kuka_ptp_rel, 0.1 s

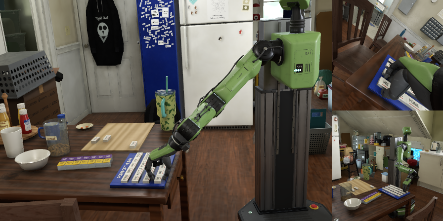R joints 25 48 58 -83 78, 439 -676 32, -3 -10 -99, -17 -98 11, 29, tips 14 24 124, 24 67 125, 6 68 125, -10 43 56. Torso joints 627. Base. Camera 1670 -656 653, -96 2 -28, 4 100 -7

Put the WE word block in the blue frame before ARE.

PTP_REL {A1 0.20, A2 0.28, A3 0.81, A4 -1.06, A5 -0.44}
GRIP(29.6)
SET_middle({middle_x 0.0, middle_y 1.7, middle_z 0.2})
SET_ring({ring_x 0.0, ring_y -1.1, ring_z 2.0})
